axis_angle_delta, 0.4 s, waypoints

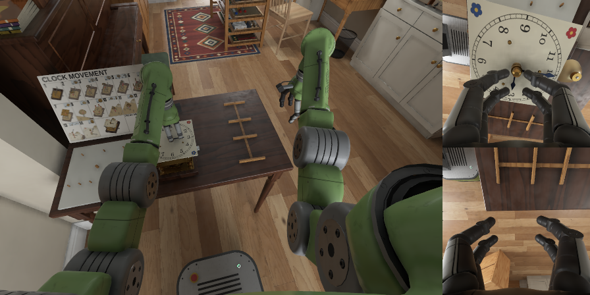R 571 -395 213, 0 0 -100, 100 0 0, 70, tips 19 -43 147, 18 43 147, -18 43 147, -18 -43 147. L 605 63 159, 0 0 -100, 99 17 0, 23, tips 18 19 146, 18 -19 146, -18 -19 146, -18 20 146. Base. Camera 105 -17 747, 55 -12 -82, -21 -98 0

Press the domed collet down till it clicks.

right position: 0.0 0.0 0.0; gripper: 6.9; thumb: 0.0 0.0 0.0; index: 0.0 0.1 0.0; middle: 0.0 0.0 0.0; ring: 0.0 0.0 0.0
left position: 0.1 0.1 0.1; rotation: -0.24 0.97 0.05 0.3; gripper: 0.8; thumb: 0.0 -0.7 0.0; index: 0.0 0.8 0.0; middle: 0.0 0.7 0.0; ring: 0.0 -0.7 0.0
base: 0.0 0.0 0.0
